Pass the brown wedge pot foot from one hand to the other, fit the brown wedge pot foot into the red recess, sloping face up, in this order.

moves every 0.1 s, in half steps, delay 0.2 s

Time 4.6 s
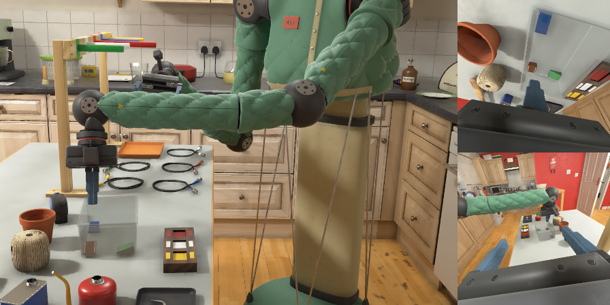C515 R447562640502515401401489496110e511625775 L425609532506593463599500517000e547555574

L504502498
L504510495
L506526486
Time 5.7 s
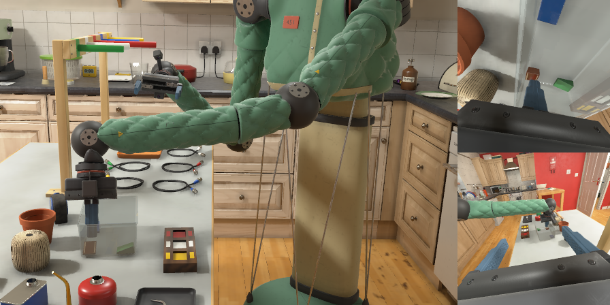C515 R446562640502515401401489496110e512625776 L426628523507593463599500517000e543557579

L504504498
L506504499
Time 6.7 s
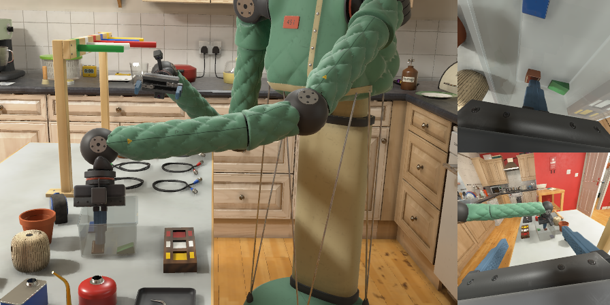C515 R447562640502515401401489496110e511625776 L432630524506593463599500517000e550561576

L498482496520500503500
L496486493522500504500
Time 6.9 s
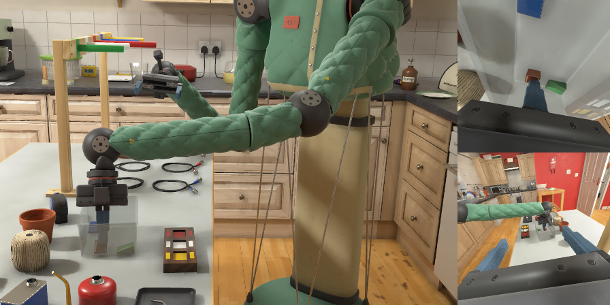C515 R446562640502515401401489496110e511625776 L432630524506593464599500517008e550561576

L499494494522500504500
L499498498515500503500
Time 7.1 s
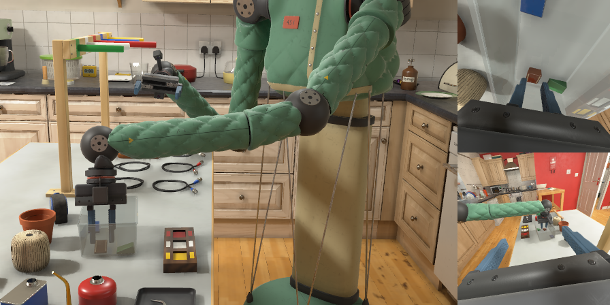C515 R446562640502515401401489496110e511625776 L431628523505596472599500517037e549559576

hold
hold
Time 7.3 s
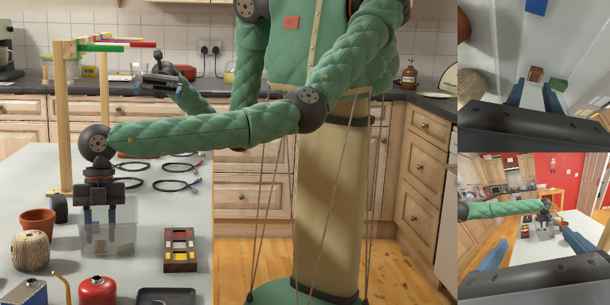C515 R446562640502515401401489496110e511625776 L431628522504598479598500517037e548558576

L504496500
hold
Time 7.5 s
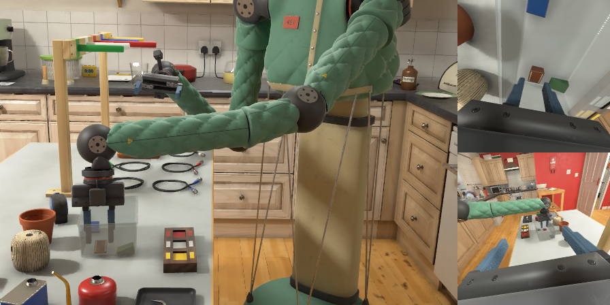C515 R446562640502515401401489496110e512625776 L431628522504598480599500517037e547558576

hold
hold
L504498500
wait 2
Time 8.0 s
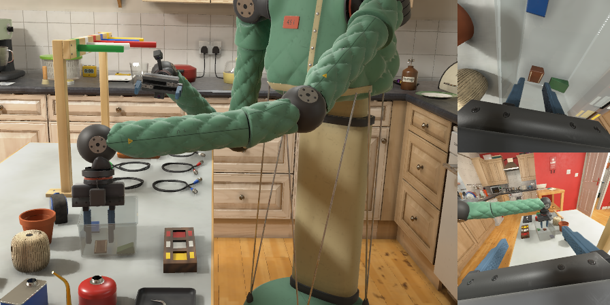C515 R446562640502515401401489496110e511625776 L431628522504598480599500517037e548559576

hold
hold
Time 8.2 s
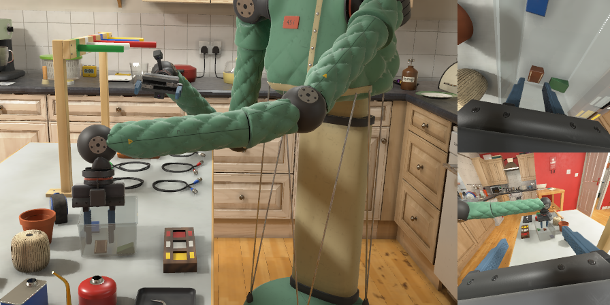C515 R446562640502515401401489496110e511625776 L431628522504598480599500517037e548559576

L504500503
L504506503
L504512503498502501500
L504512503
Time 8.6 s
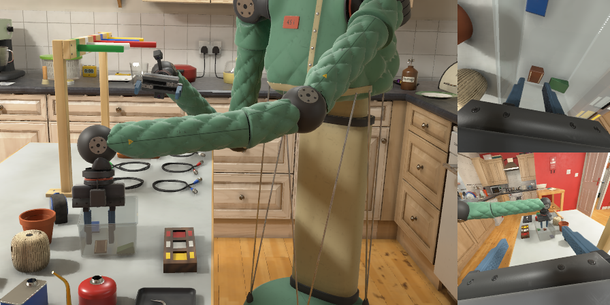C515 R446562640502515401401489496110e511625776 L431629522504598480599500517037e548559576

L505512502
L503508501
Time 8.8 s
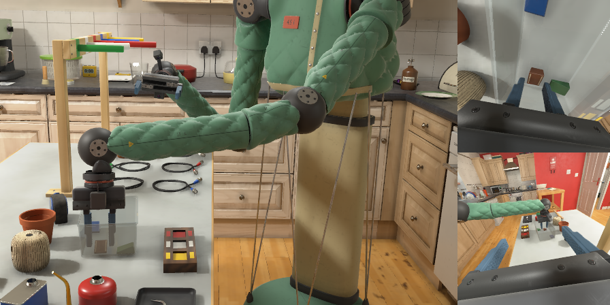C515 R446562640502515401401489496110e511625776 L431631522503598479599500516037e548560577

L503504501
hold
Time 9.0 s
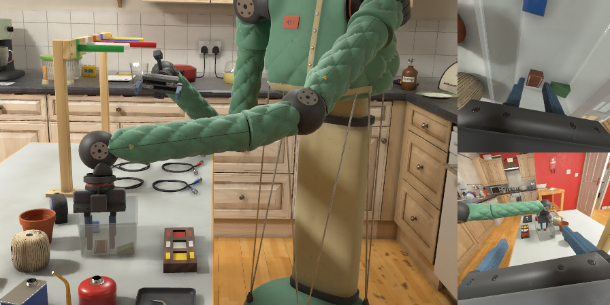C515 R446562640502515401401489496110e511625776 L431633522503598479599500516037e548560577

hold
L503494501500500500463
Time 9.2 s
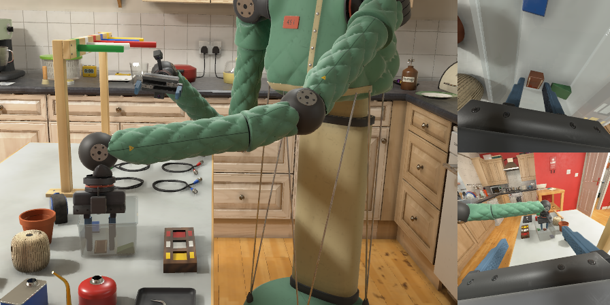C515 R446562640502515401401489496110e511625776 L431633522503598479599500516037e547560577

hold
L503496501
hold
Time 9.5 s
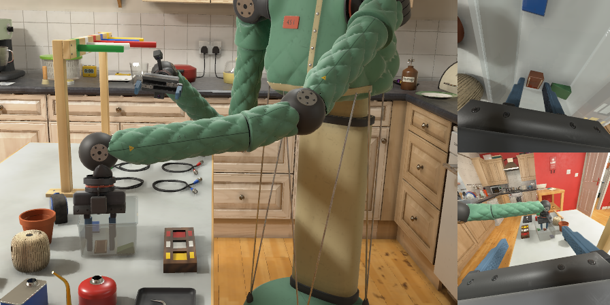C515 R446562640502515401401489496110e511625776 L431633522503598479599500516029e547560577

L505494502
L504492500
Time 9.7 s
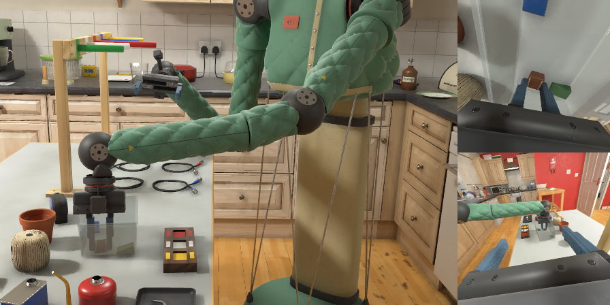C515 R446562640502515401401489496110e511625776 L431633522503598479599500516026e547560577

L503480501
L501462502e490480494
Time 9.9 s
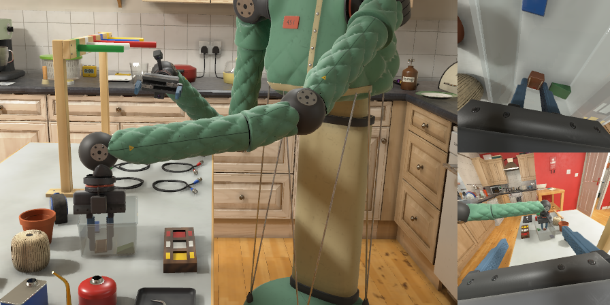C515 R446562640502515401401489496110e511625776 L431632522503598479599500516026e548560577

R504496500500500500495 L504438503
R507498496 L504418500
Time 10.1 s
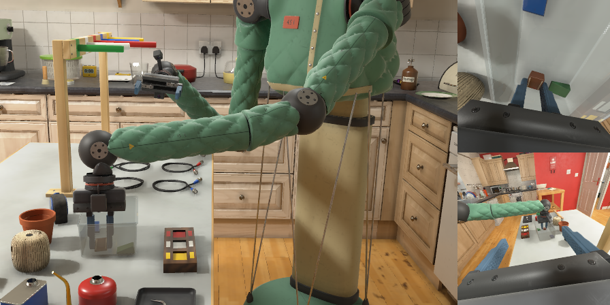C515 R446562640502515401401489496110e511625776 L431630523503598479599500516026e548559576

R515500485501500497488 L506412499500500504500
R523502472503498496500 L512414496499500512500
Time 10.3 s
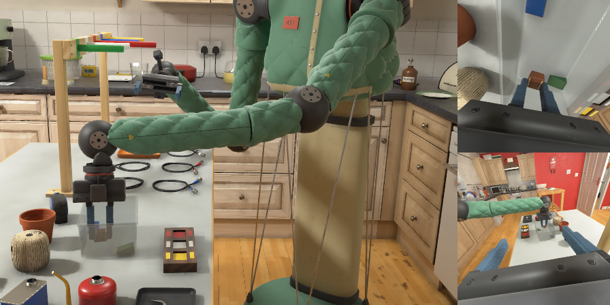C515 R447562640502515401401489496105e511625775 L431622523503598479599500516026e550557573

R537506451503498494492 L519424492497500520500
R549510431504496491500 L524440490496500527500e565512470
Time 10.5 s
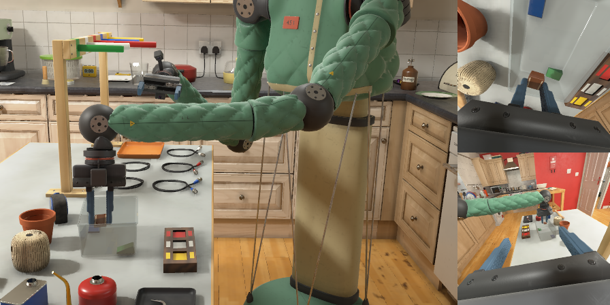C515 R449563637503516401401491496098e512626773 L432613522500598479599504516026e554557570

R559514414504496486490e521514412 L529452487495502534500
R559514407506496486500e523512402 L533456485494502540500
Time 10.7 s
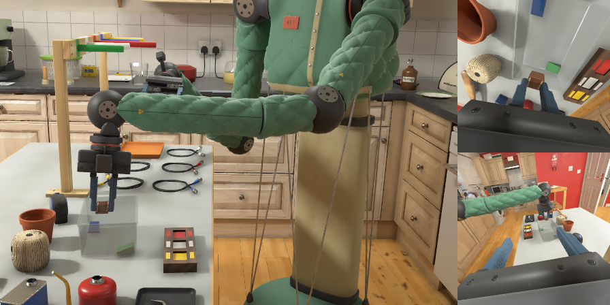C515 R453564631504517402400494495090e513627767 L434607521491597477598513516026e562558566

R558516404507496483488e519510399 L534458487494502540500
R554514401508494482500e512506399 L532460488494500540500
